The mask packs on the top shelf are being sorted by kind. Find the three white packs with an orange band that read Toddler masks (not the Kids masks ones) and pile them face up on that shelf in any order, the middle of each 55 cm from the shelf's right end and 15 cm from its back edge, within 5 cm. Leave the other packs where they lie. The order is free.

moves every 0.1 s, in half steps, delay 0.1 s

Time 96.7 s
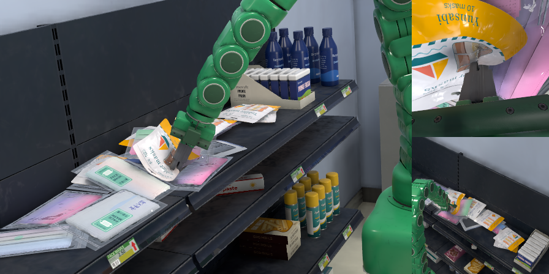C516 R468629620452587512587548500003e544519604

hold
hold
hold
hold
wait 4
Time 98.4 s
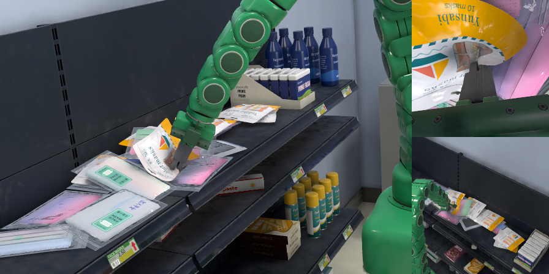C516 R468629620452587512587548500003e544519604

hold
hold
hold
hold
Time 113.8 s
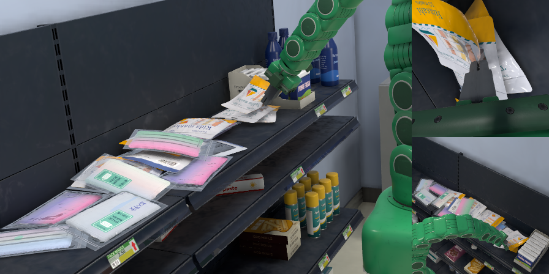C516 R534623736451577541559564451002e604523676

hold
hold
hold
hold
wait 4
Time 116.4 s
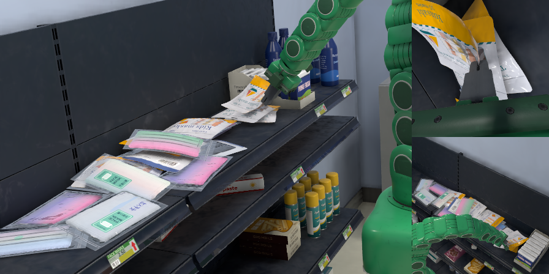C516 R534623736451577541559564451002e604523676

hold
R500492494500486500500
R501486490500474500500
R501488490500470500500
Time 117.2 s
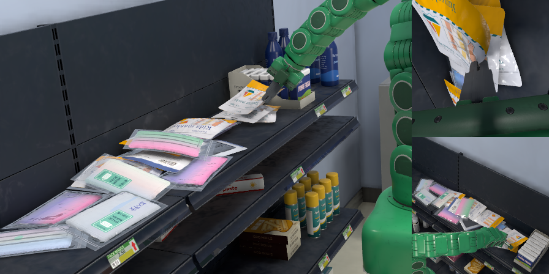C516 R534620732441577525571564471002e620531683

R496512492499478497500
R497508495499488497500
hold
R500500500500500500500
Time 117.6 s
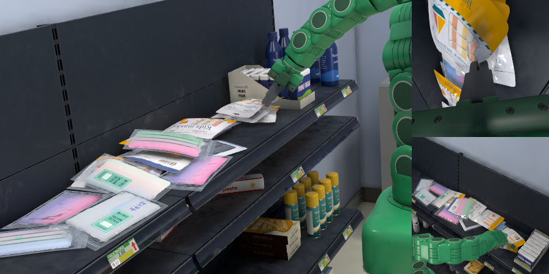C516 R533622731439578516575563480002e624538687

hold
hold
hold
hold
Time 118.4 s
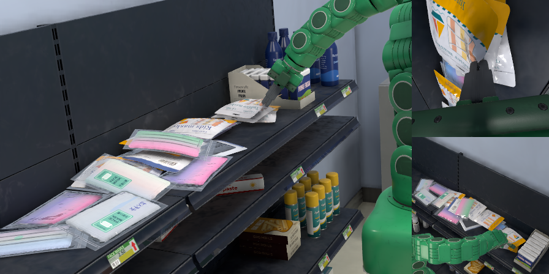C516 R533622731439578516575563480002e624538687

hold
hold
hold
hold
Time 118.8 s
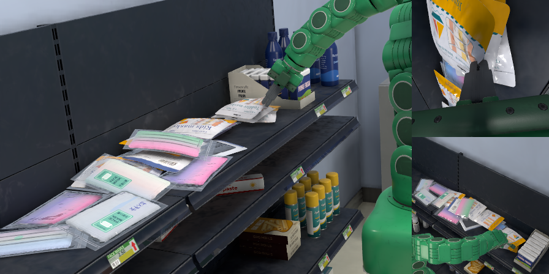C516 R533622731439578516575563480002e624538687

hold
hold
hold
hold
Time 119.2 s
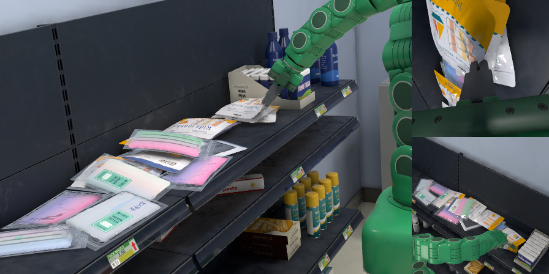C516 R533622731439578516575563480002e624538687

hold
hold
hold
hold
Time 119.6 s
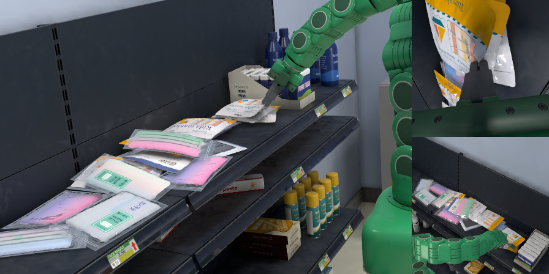C516 R533622731439578516575563480002e624538687

hold
hold
hold
hold
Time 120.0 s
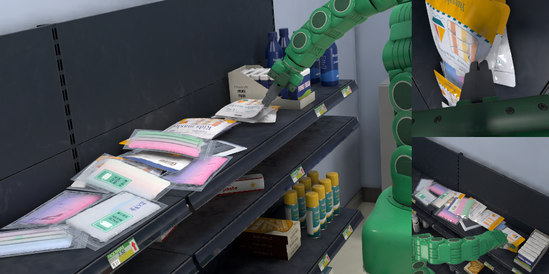C516 R533622731439578516575563480002e624538687

hold
hold
hold
hold
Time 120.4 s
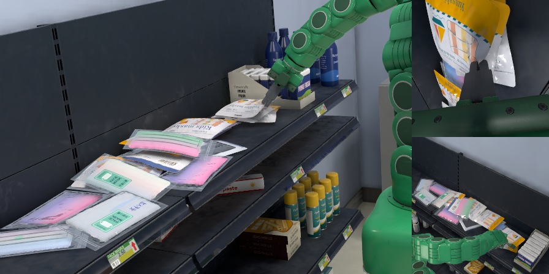C516 R533622731439578516575563480002e624538687

hold
hold
hold
hold
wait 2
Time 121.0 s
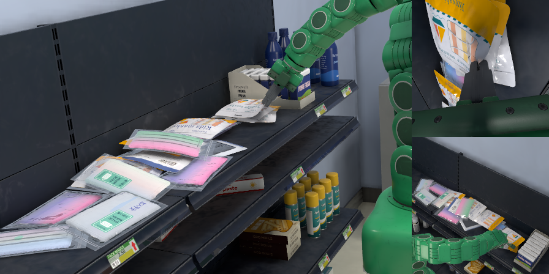C516 R533622731439578516575563480002e624538687

hold
hold
hold
hold
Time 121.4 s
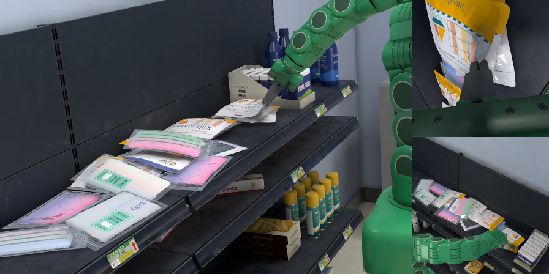C516 R533622731439578516575563480002e624538687

hold
hold
hold
hold
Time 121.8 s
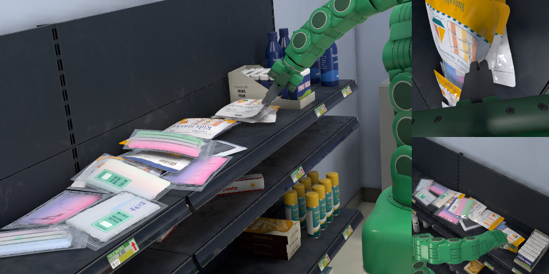C516 R533622731439578516575563480002e624538687

hold
hold
hold
hold
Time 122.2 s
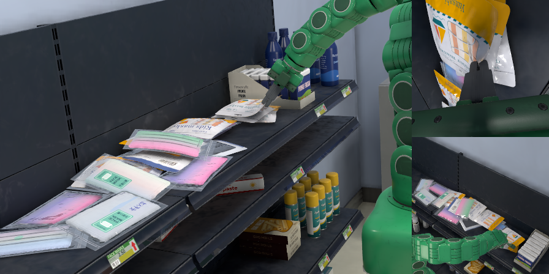C516 R533622731439578516575563480002e624538687

hold
hold
hold
hold
hold
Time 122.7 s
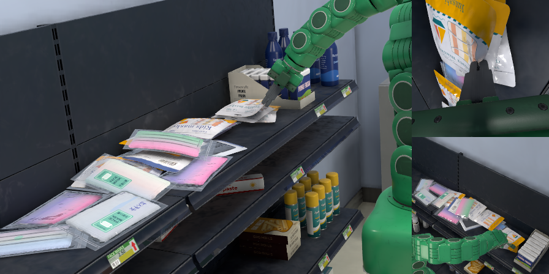C516 R533622731439578516575563480002e624538687

hold
hold
hold
R500498500500500500534
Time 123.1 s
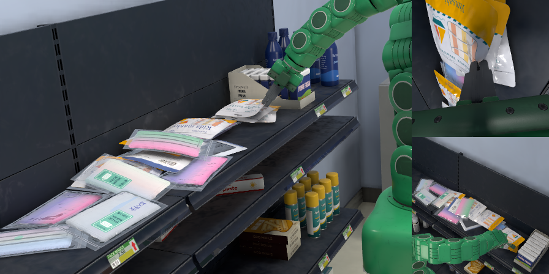C516 R533622731439578516575563480002e624538687

hold
R505496497
R512494496
R522480491500502500500
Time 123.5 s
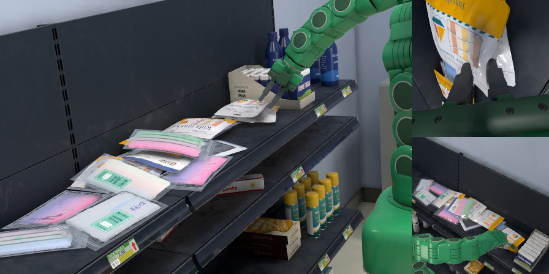C516 R533622731439578516575563480033e625538687

R528464486500506500500
R522444491499518497500
R514428496497530497540
R506420496497534497540
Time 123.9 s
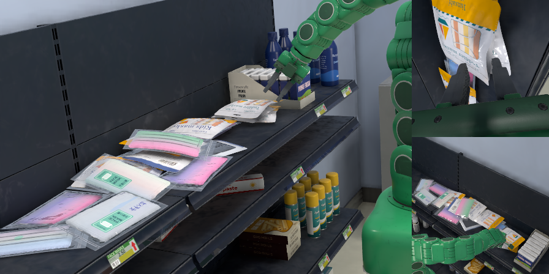C516 R539614729441578520574562475036e628531680

R504418493497534497540
R505422491497532497540
R505428491497532497527
R503438492499526497500
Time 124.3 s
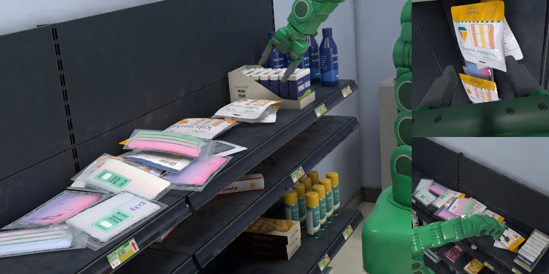C516 R540596728451581533567559455082e619512665

R501454496499518497500
R500476500
R500494500500502500500
hold
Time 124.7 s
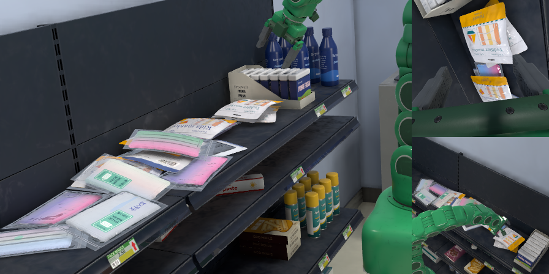C516 R541586727457582539561557445094e613504656

hold
hold
hold
hold
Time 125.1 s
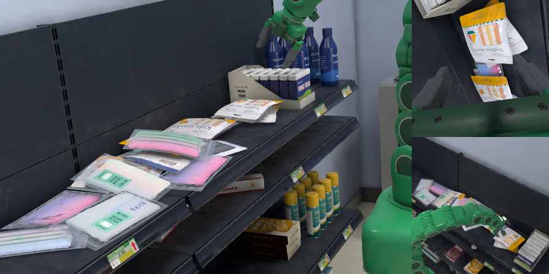C516 R541587727457582539560558445094e613504656

hold
hold
hold
hold
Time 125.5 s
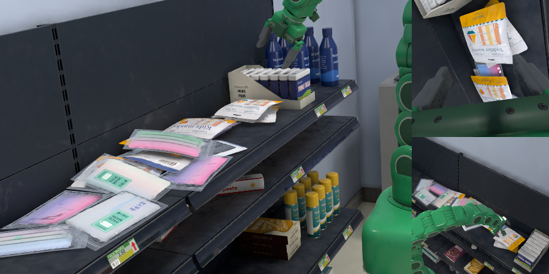C516 R541587727457582539560558445094e613504656

done
